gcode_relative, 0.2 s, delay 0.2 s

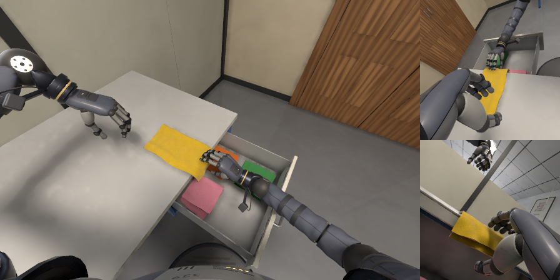R 468 22 788, 40 75 -53, 26 47 85, 72, tips 15 3 124, 21 90 125, 4 90 125, -12 91 122, -28 91 109. L 435 296 1018, -13 -3 -99, -20 98 -1, 40, tips 15 -19 124, 21 -74 125, 4 -75 125, -13 -75 122, -28 -77 109. Base. Head 2 52. Camera 125 3 1397, 62 2 -79, 4 -100 0

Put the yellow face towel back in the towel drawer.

T1 G91 G1 X6.2 Y10.7 Z1.0 A0.0 B0.0 C0.0 S76.7
